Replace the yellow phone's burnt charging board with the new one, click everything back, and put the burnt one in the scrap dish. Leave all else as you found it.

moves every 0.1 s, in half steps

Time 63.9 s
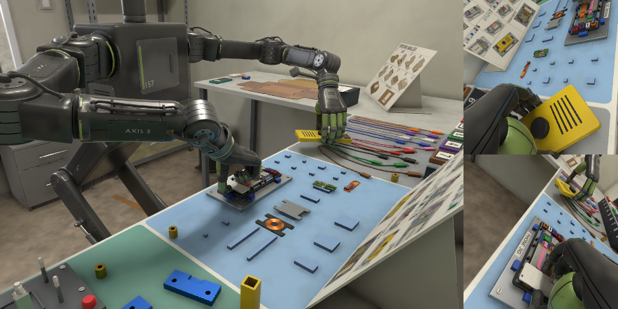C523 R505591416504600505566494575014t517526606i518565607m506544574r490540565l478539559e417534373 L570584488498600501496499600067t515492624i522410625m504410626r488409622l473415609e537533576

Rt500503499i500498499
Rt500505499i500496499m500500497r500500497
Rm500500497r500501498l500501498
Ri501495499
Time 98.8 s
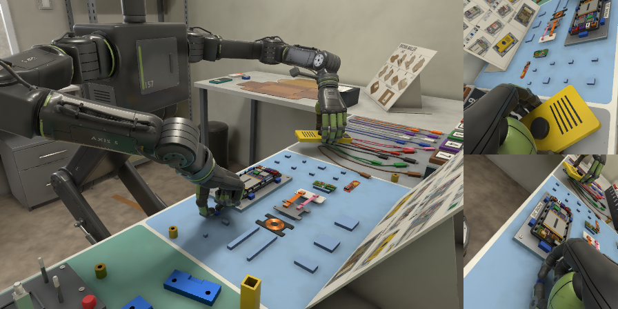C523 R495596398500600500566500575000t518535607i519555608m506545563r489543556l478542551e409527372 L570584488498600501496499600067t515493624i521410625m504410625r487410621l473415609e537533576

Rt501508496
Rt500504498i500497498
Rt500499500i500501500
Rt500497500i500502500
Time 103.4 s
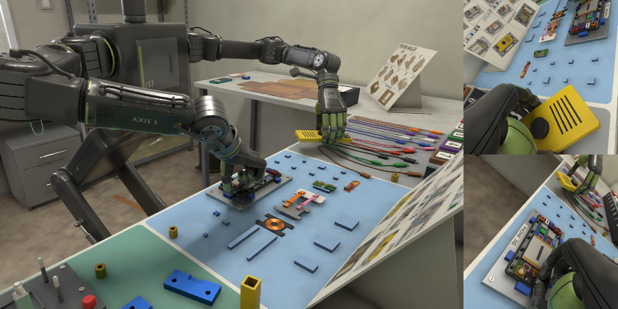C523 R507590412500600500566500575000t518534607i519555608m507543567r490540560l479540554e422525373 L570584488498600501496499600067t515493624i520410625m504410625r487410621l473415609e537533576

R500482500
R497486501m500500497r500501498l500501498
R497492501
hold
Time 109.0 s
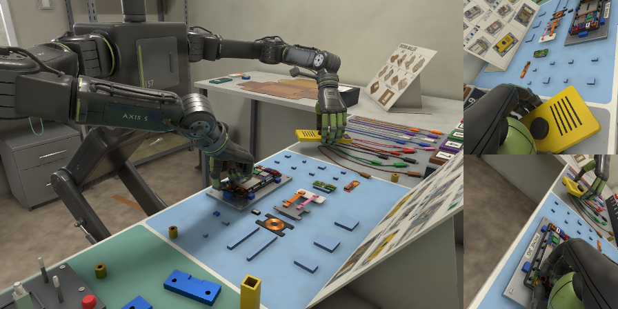C523 R500590417500600500566500575005t517532607i518561608m507544574r490540566l478540559e418524372 L570584488498600501496499600067t513493624i522411626m504410625r488409622l473415609e537532576

Rt501505500i501495500
Lt508439476
Ri500495500
Ri501495500
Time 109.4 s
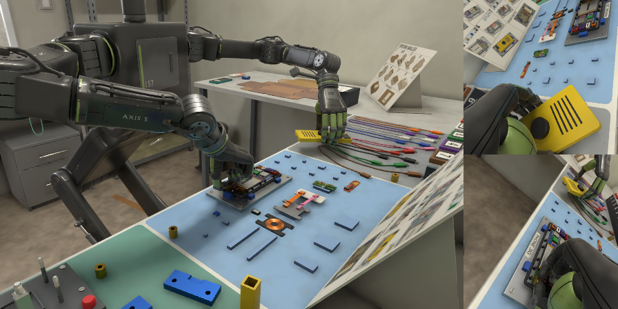C523 R500591417500600500566500575000t518536607i518557608m507544574r490540566l478540559e418524372 L570584488498600501496499600068t515493624i522411626m504410625r488409622l473415609e537532576

Rt500498499i500498499
Rt500501497i501497497m500500498r500500498l501500498
Rm500500497r500500497
Rt500504498i500496499m500500497r500500497l501500497
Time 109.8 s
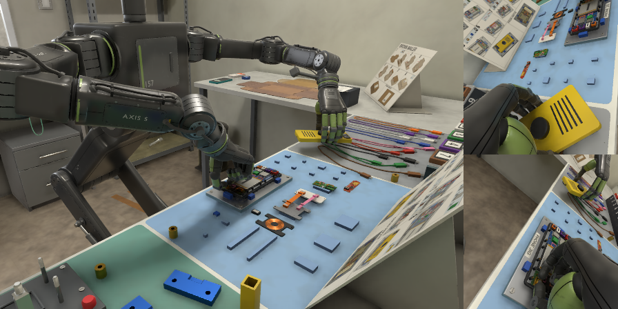C523 R500591417500600500566500575000t518535606i519556607m507544571r490540564l479540557e418524372 L570584488498600501496499600067t515493624i522411626m504410625r488409622l473415609e537532576

Rm500500497r500500497
R497492501m500500497r500500497l500500498
R497486501i501496498m500500497r500500497l500500498
R498482499m500500497r500500497l500501498
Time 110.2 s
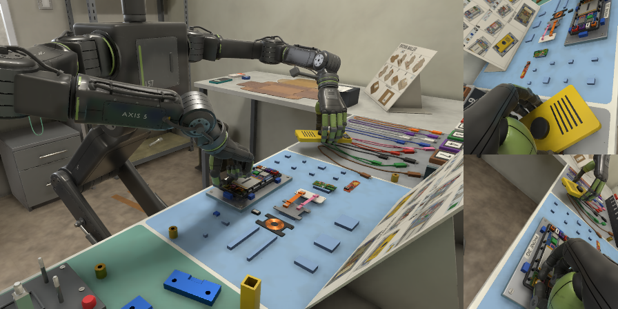C523 R500589417500600500566500575000t518535606i519555609m507544568r490540560l479540555e417524372 L570584488498600501496499600067t515493624i522411626m504410625r488409622l473415609e537532576

R498482499
Rm500500497r500501498l500501498
R499496502
hold
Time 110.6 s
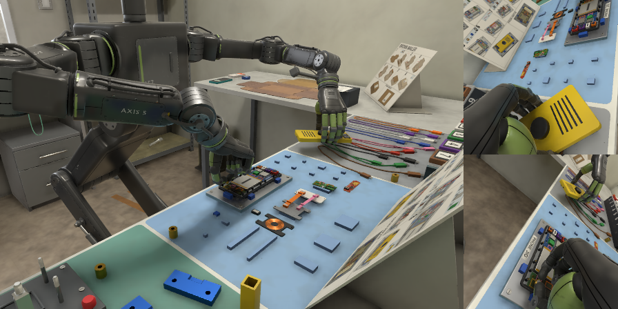C523 R500587417500600500566500575000t518535606i519555609m507544565r490541558l478541553e417523372 L570584488498600501496499600067t515493624i522411626m504410625r488409622l473415609e537532576

Rt500502499i500497498m500500501r500502500
R498496499i500498498r500501501l500500501 Lt507439475i498538493
R492486493m500500502
R485478482m500500502r500500502l501499502
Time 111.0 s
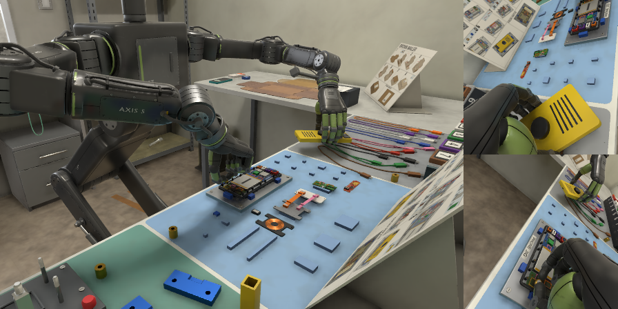C523 R499586416500600500566500575000t518535606i519555608m507544566r490542559l478541553e416523372 L570584488498600501496499600067t517493624i521410625m504410625r487410622l473415609e537532576

R470482460
R458496440
R459526443e454512500
R469550457e475514500
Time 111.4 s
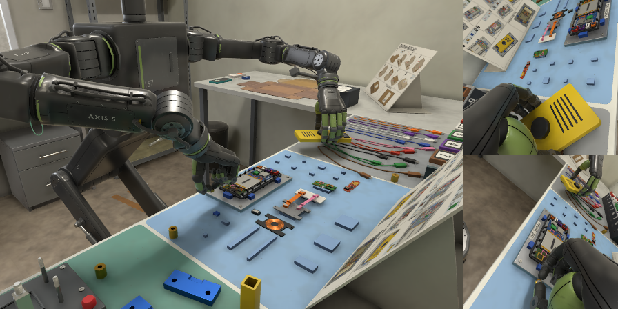C523 R492588405500600500566500575000t518535606i519555608m507544567r490542560l479540555e406524372 L570584488498600501496499600067t518493624i520410625m504410625r487411622l473415609e537532576

R485550478e491512500
R495536493 Lt503439476r500509500
R497522501
R496512503500502500500
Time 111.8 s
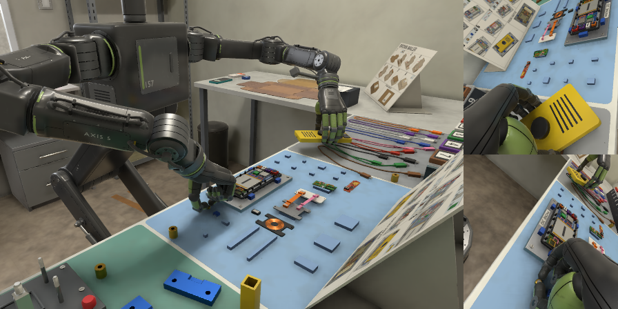C523 R491596403500600500566500575000t518535606i519555608m507544567r490542560l479540555e406526372 L570584488498600501496499600067t518493624i520410625m504410625r487411622l473415609e537532576

R499504502
R499500502500500500500
hold
Lt502439476m501520497r501509500
hold
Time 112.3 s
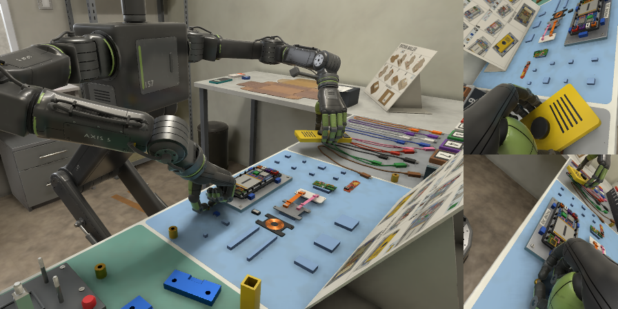C523 R491596403500600500566500575000t518535606i519555608m507544567r490542560l479540555e406527372 L570584488498600501496499600067t517493624i520410625m504410625r487411622l473415609e537532576

hold
R499498502
hold
hold
Rt500501500m500500501 Lt502439476
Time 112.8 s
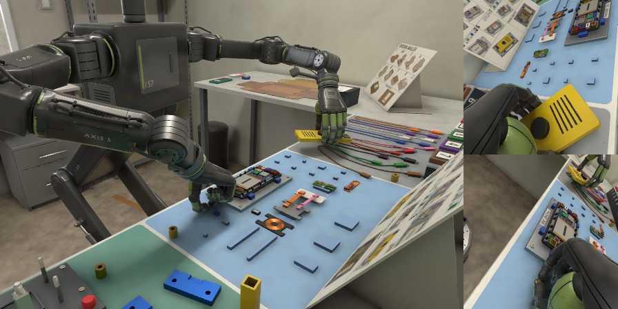C523 R491596403500600500566500575000t518535606i519555608m507544567r490542560l479540555e406527372 L570584488498600501496499600067t516493624i520410625m504410625r487410622l473415609e537532576

R499496502i500499500m500500501
Rt500499500i500501500m500500499
Rt500497500i500503500m500500499
Ri499504500m499500500
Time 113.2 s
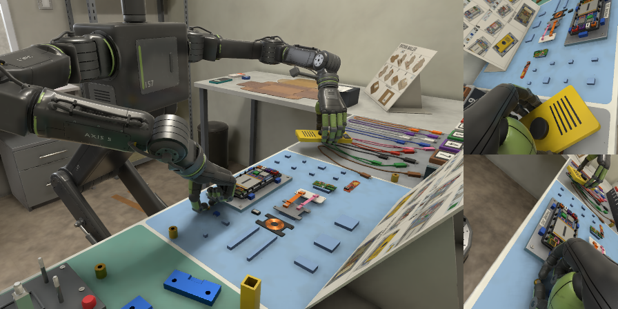C523 R491596403500600500566500575002t517533606i519557608m507544567r490542560l479540555e406527372 L570584488498600501496499600067t513493624i521411625m504410625r487409622l473415609e537532576

Rt500499500i499504500m500500504r500500502l500500502
Rm500500505l500499502
Rt500501500m500500504l500499503
R499496502i500502501r500500502l500500502
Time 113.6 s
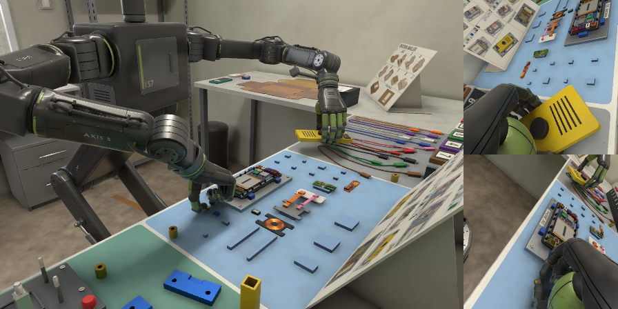C523 R491596403500600500566500575003t517533606i518559607m507544572r490542562l479539557e406527372 L570584488498600501496499600067t513493624i521411625m504410625r487409622l473415609e537532576

R499490502i500503501
R501480503i500502501m500500501l500500501
R501466503m500500502r500499501l500500501
R507454508501502498500
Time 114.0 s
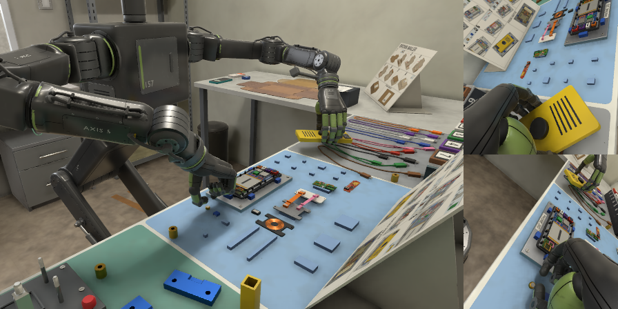C523 R491591404500600500566499575004t517534606i518561608m506544573r490541564l478539559e405525372 L570584488498600501496499600067t513493624i521411625m504410625r487409622l473415609e537532576

R526450524505506496500r500499501 Lt506439476r501510500
R542458540508508493500r500499501l501500501
R548480545509508491500r500500501
R544504541508506493500e536500502
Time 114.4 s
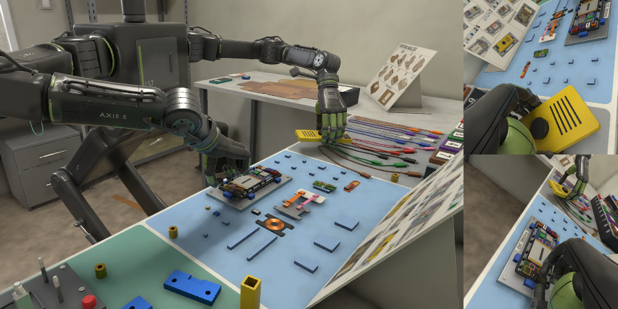C523 R500585412505600506570492571004t517533606i518561608m506544574r491540565l479539560e410524372 L570584488498600501496499600067t513493624i521411625m504410625r488409622l473415609e537532576

R527516526505504496500
R509516509
R499512502
hold
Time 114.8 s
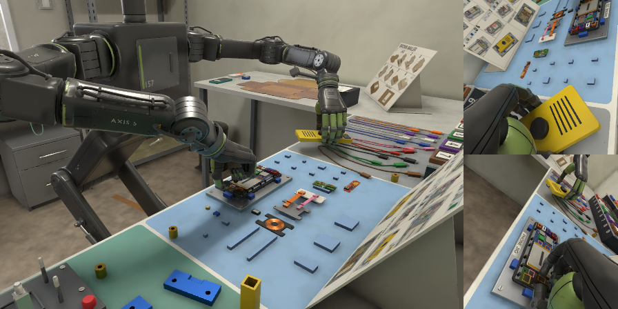C523 R503588414507600507571490570004t517533606i518561608m506544574r491541566l479539560e414525372 L570584488498600501496499600067t513493624i521411625m504410625r488409622l473415609e537532576

hold
hold
R496508500
R496516500 Lt507439476r500510500
R497518498
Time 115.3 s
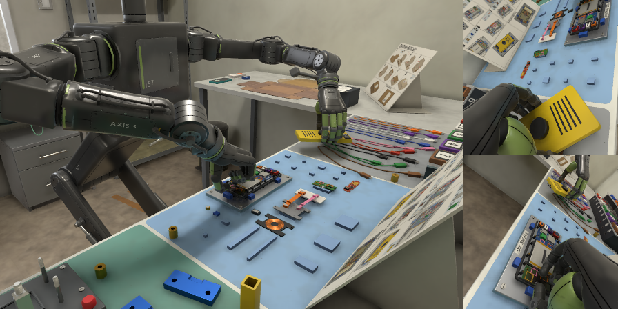C523 R502590414506600507571490570004t517533606i518561608m506544574r491541566l479539560e414526372 L570584488498600501496499600067t514493624i521410625m504410625r488409622l473415609e537532576

R498512499
R499506502
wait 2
Ri499500500
Rt500504500i500495500
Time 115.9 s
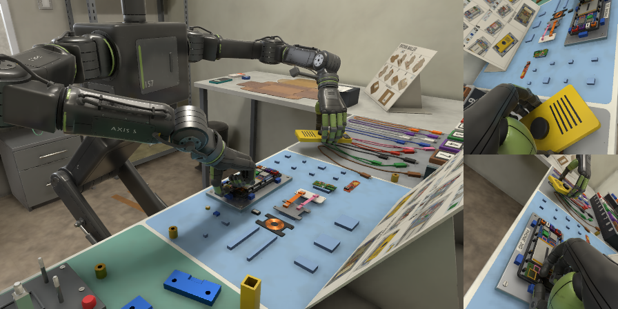C523 R503592414507599507571490570004t517533606i518560608m506544574r491541566l479539560e414527372 L570584488498600501496499600067t515493624i521410625m504410625r487410622l473415609e537532576

hold
Rt500504500i501495500
Rt500499500i501495500
Rt500497500i501495500
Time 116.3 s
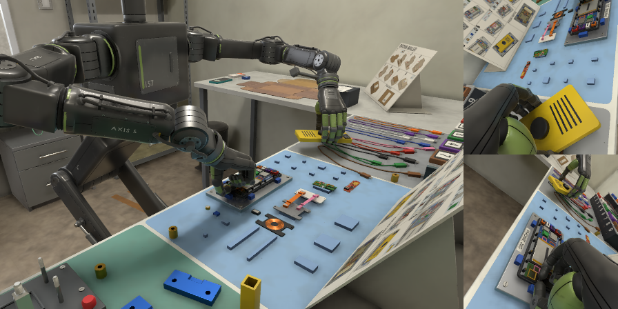C523 R503592414507600507571490570000t517536607i519556608m506544574r491541566l479539560e414527372 L570584488498600501496499600067t515493624i521410625m504410625r487410622l473415609e537532576

Rt500499499i500499499
Rt500503498i500497498m500500499r500500499l500500499
Rt501506497i501495497m500500497r499500497l500500497
Rt501507497i501494496
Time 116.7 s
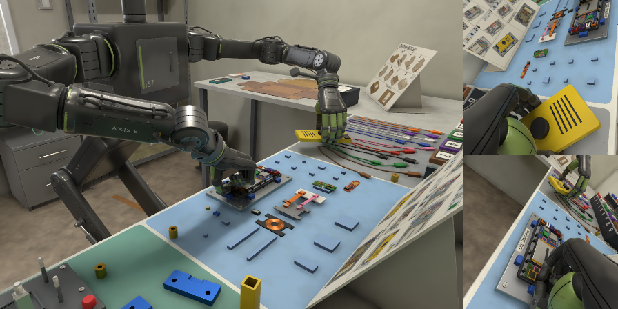C523 R503592414507599507571490570000t518537605i519554608m507544573r490541564l479539558e414527372 L570584488498600501496499600067t515493624i521410625m504410625r487410622l473415609e537532576

Rm500500497r500500497l501500497
Ri501493496m500500497r500500497
Rm500500497l501500498
Rm500500497r500500497l500500498
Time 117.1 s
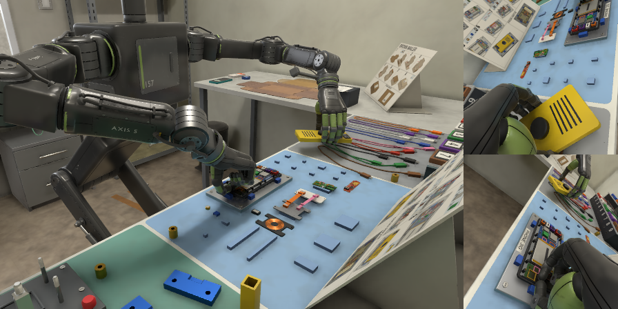C523 R503592414507599507571490570000t518538605i519554608m507544569r490540561l479540555e414527372 L570584488498600501496499600067t515493624i521410625m504410625r487410622l473415609e537532576

Rm500500497l500500498
hold
Rm500500497r500501498l500501498
R497498498
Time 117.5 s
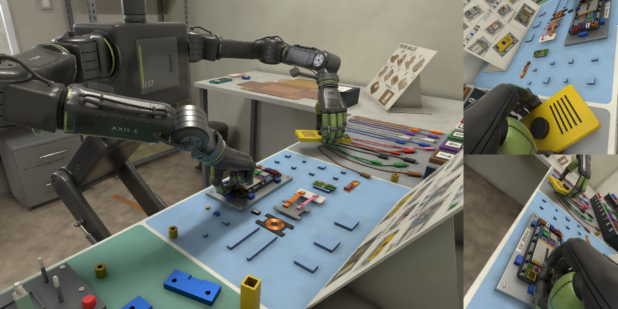C523 R503592414507600507571490570000t518538605i519554608m507544565r490541558l479540553e414527372 L570584488498600501496499600067t515493624i521410625m504410625r487410622l473415609e537532576

R497496498
R497494498m500501498r499501499l500501499
R498490499
R498486499
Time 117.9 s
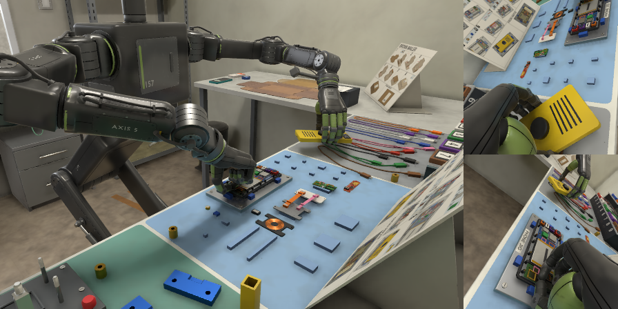C523 R503591414506600507571490570000t518538605i519554608m507545562r490542557l478541552e414526372 L570584488498600501496499600067t515493624i521410625m504410625r487410622l473415609e537532576

R497482498r500501499
R497486501i501494496
Rt500502499i501497498r500501499
Rm500500502r500500501
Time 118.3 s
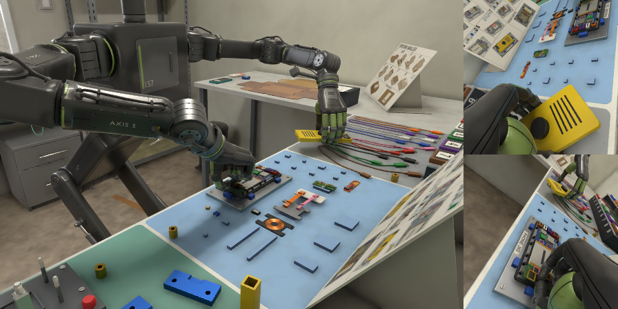C523 R502589414507600507571490570000t518537605i519554608m507545562r490542556l478541551e413526372 L570584488498600501496499600067t515493624i521410625m504410625r487410622l473415609e537532576

Rl501500501
R498494499m500500503r500500502 L497496501
R498478499l500499501 L497482501
R498456499 L499464502
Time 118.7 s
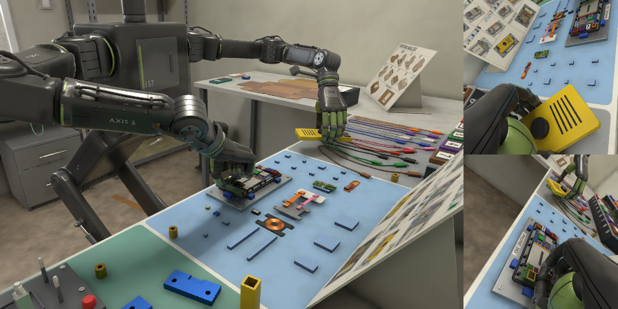C523 R503586414507600507571490570000t517537605i519553608m507545565r490542558l478541552e413525372 L570582488498600501496499600067t515493624i521410625m504410625r487410622l473415609e537532576

R497428496500504500500e488468500 L499446502
R492408489500508500500 L497436501
R484412475500520500500 L497430501
R477430460499532502500 L497432501
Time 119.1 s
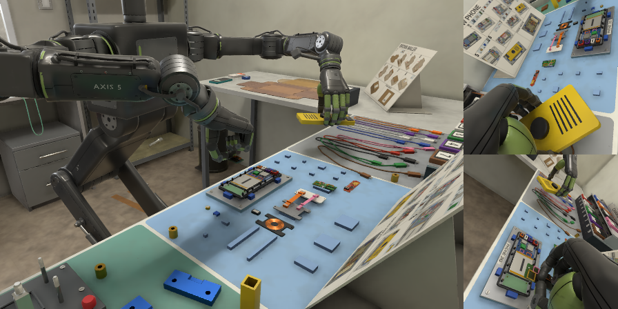C523 R500569409507600506578490562000t517537605i519553608m507545566r490542558l478540553e408519372 L570569488498600500496499600067t515493624i521410625m504410625r487410622l473415609e537528576

R475454451500536504500 L498442499
R475474450500538504500t501503499i500496498 L498456499
R475488450500538504500t501504499m500500499l501501500 L498476499
R475490450499538502500t500503499i500497499r500500499 L499490502
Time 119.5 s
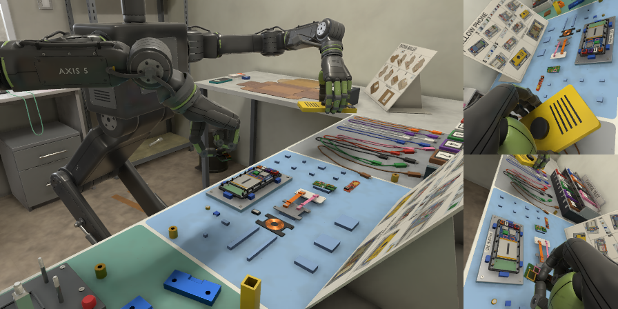C523 R495564398506600504592493538000t517537606i519553608m507545565r490542558l478541553e397517373 L570561487498600501496499600067t515493624i521410625m504410625r487410622l473415609e538525575

R475492450499538502500t501503499
R475492451498538503500m500499501r500499500
R475492451498538503500r500500501
R475494450498538503500
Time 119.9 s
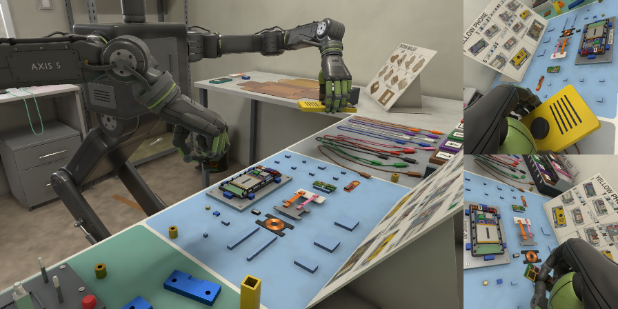C523 R490562387505600502599495510000t518537606i519553608m507544566r490542558l479541553e389519374 L570561488498600501496499600067t515493624i521410625m504410625r487410622l473415609e538525575

R475492450500538504500
R475492451500538504500
R475492451499538502500
R476494452499538502500
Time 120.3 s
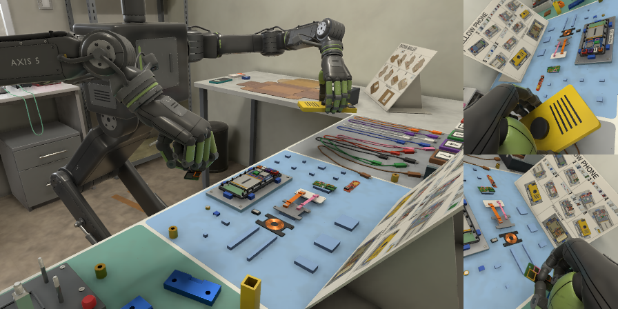C523 R485561376503600501598497481000t518537606i519553608m507544566r490542559l479541553e384520376 L570561488498600501496499600067t515493624i521410625m504410625r487410622l473415609e538525575

R477494451498538503500
R478492453498536503500
R481492464498528503500
R486494476499520502500
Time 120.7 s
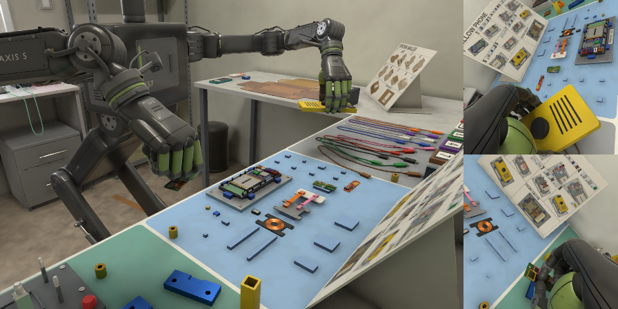C523 R480560367501600500591499459000t518537606i519553608m507544566r490542559l479541553e381521377 L570561487498600501496499600067t515493624i521410625m504410625r487410622l473415609e538525575

R492496489
hold
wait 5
L501498503
Rt500504498l500499501
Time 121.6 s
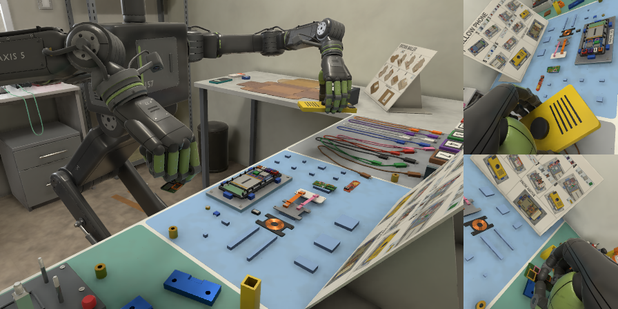C523 R480560366501600500590499457000t518537606i519553608m507544566r490542559l479541553e381521377 L571561488498600501496499600067t515493624i521410625m504410625r487410622l473415609e538525575

hold
hold
B501498500
B502492500
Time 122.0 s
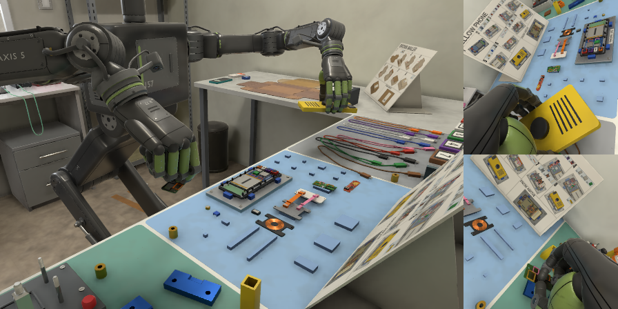C523 R480560366501600500590499457000t517537606i519553608m507544566r490542559l478540553e381521377 L571561488498600500496499600067t515493624i521410625m504410625r487410622l473415609e538525575

B505482500
B508472499
B511464499
B514456498
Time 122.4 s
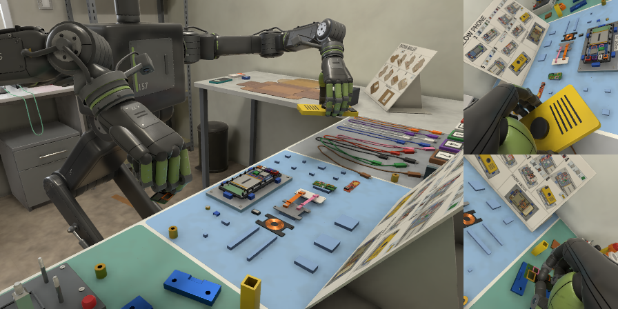C523 R477560355501600500590499456000t517537606i519553608m507544566r490542559l478540553e378521366 L568561477498600500496500600067t515493624i521410625m504410625r487410622l473415609e535525564

B516449498
B517444498
B518440499
B519437498
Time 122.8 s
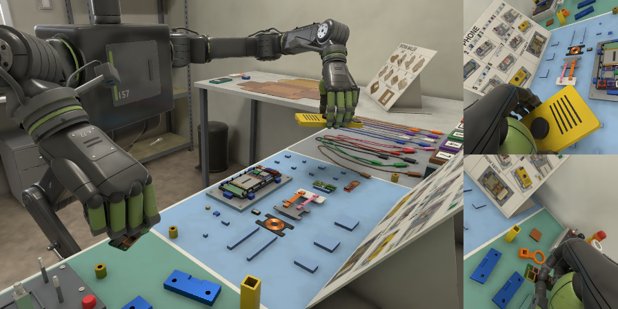C523 R471560331501600500590499456000t517537606i519553608m507544566r490542559l478540553e372521342 L562561452498600500497499600067t515493624i521410625m504410625r487410622l473415609e530525539

B519436498
B519436498
B519438498
B519440498
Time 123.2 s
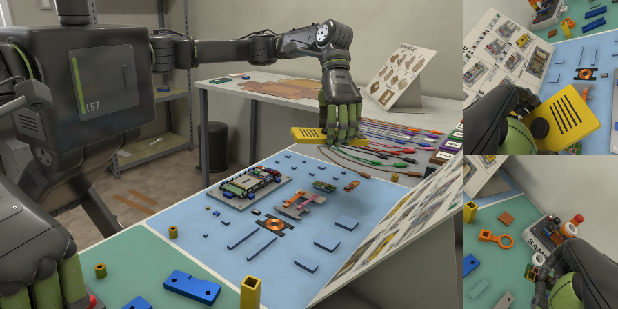C523 R463560302501600500590499455000t517537606i519553608m507544566r490542559l478540553e364521314 L555561422498600501498499600067t515493624i521410625m504410625r487410622l473415609e523525511

B517444498
L500498504 B515450499
B513457499
B511464499
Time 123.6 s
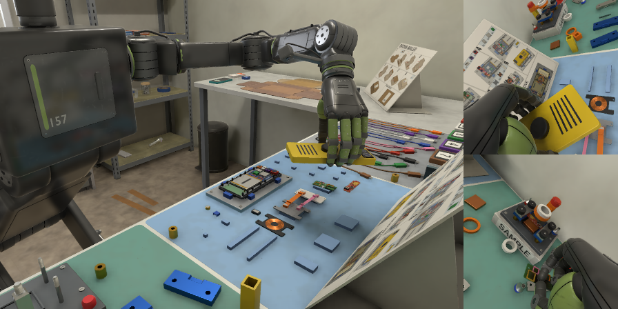C523 R456560279501600500589499455000t517537606i519553608m507544566r490542559l478540553e358521292 L549561399498600501498499600067t515493624i521410625m504410625r487410622l473415609e518525488

B508473499
B506482499
Lt504439476r501509499 B503491500
hold
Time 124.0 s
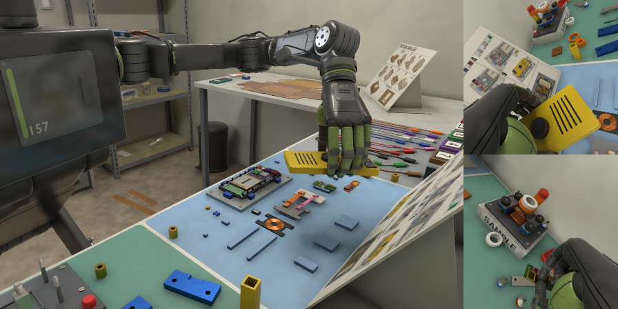C523 R454560270501600500589499455000t517537606i519553608m507544566r490542559l478540553e355521283 L547561390498600501498499600067t515493624i521410625m504410625r487410622l473415609e515525479

hold
hold
hold
hold
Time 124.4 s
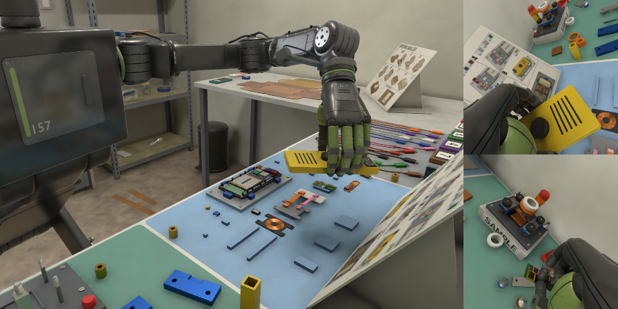C523 R454560271501600500589499455000t517537606i519553608m507544566r490542559l478540553e355521284 L547561391498600500498499600067t514493624i521410625m504410625r488409621l473415609e516525479

hold
hold
hold
R483502502
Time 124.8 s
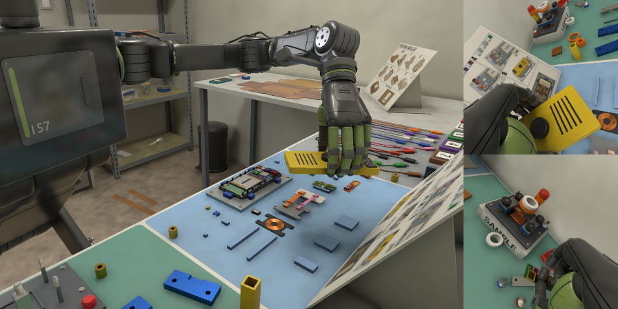C523 R454560271501600500589499455000t517537606i519553608m507544566r490542559l478540553e355521283 L547561391498600501498499600067t514493624i521410625m504410625r488409621l473415609e516525479

R462510499502500501500
R434522491503500502500
R425528479503500502500
R459528454503500502500
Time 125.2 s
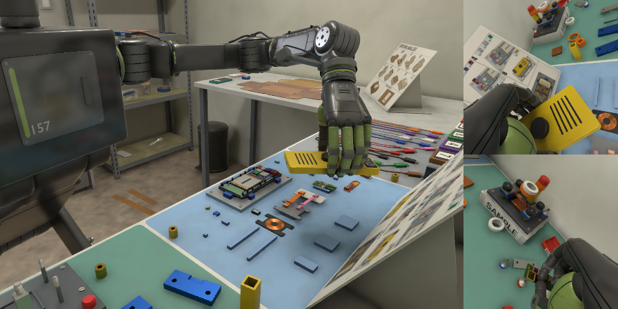C523 R442565268500600502589501455000t517537606i519553608m507544566r490542559l478540553e345525288 L547561391498600501498499600067t514493624i521410625m504410625r488409621l473415609e516525479

R511524431503500502500
R554516425t501505498
R573506426t501505497i501496498r500500499l500501499
R580502430t501506497m500501498r500500498
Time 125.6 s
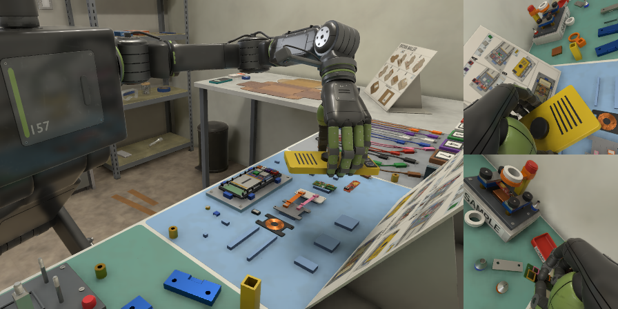C523 R450569253499600504589503455000t517538606i519554609m507544566r490542559l478541553e356522283 L547561391498600501498499600067t514493624i521410625m504410625r488409621l473415609e516525479

R581500433t501506496i501495497l500501498e597476474
R580500435t501507496i501494496m500501498r500501498
R578500434t501507496i501493496
R573514440t501506498m500500499
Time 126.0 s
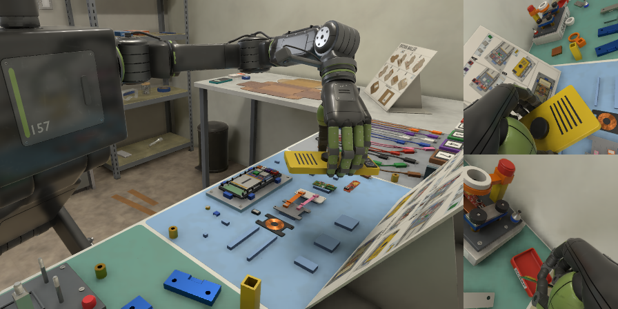C523 R467570238499600504589503455000t518542602i519553609m507545563r490543556l478542551e377519279 L547561391498600501498499600067t514493624i521410625m504410625r488409621l473415609e516525479

R564528447t501502501i502492495
R545546465
R523558483t500503500
R508554493t500503500i500492494
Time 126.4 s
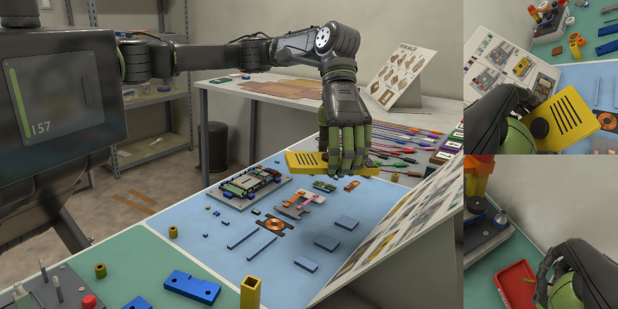C523 R477580230499600504589503455000t518542604i521552609m507545563r490543556l478542551e392523278 L547561391498600501498499600067t514493624i521410625m504410625r488409621l473415609e515525479

R501540498t500502500i499494496
R501520503t500503499i500494496
Rt501504499 Lt506439476r501510500
Rt501505498i502493495
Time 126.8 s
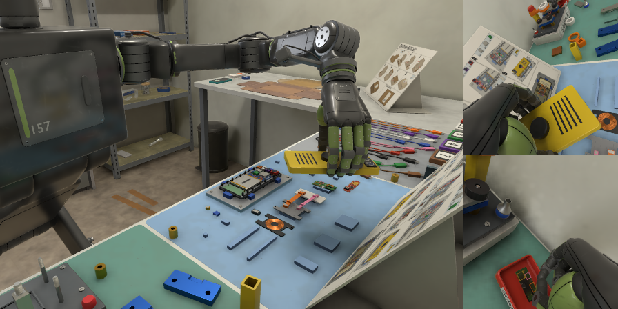C523 R478586229499600504589503455000t517541604i519551608m507545563r490543556l478542551e393526279 L547561391498600501498499600067t515493624i521410625m504410625r488409621l473415609e515525479

R499498502
R499494502
R498480503t500503499i497495497m500501499r500501499l500501499e500486500 Le503500499
R498458503t500501500i496499499m499500500r499500500l501500500
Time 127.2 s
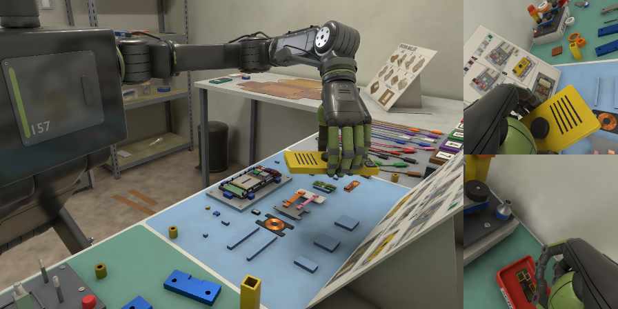C523 R478584229499600504589503455000t517541605i522550608m507545563r490543556l478542551e393525278 L547561391498600501498499600067t515493624i521410625m504410625r488410621l473415609e515525479

R491430509i497498499m500499502r500499502l501499501
R480414519t501500500i500498498m500499504r500498503l501498503
R459420537i501498498m500499504r500499503
R437444554
